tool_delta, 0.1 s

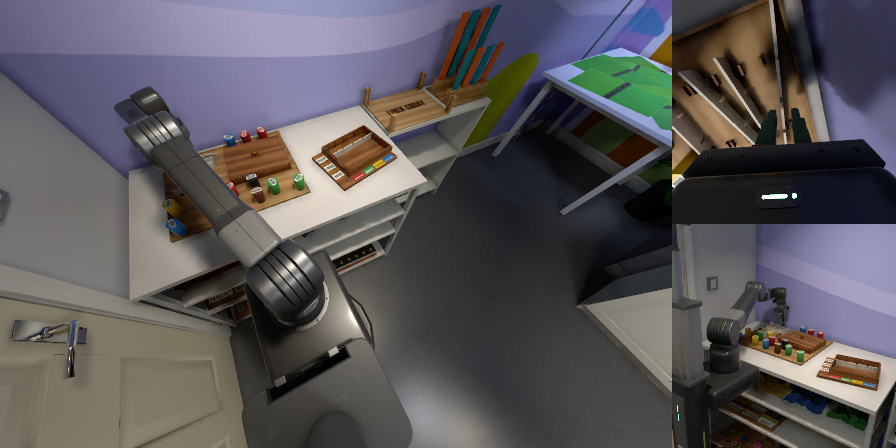R -615 655 744, -1 100 9, -20 -9 98, 20. Base. Camera 720, 0 86 51, 100 0 0

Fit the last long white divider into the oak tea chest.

R499498522501500500500
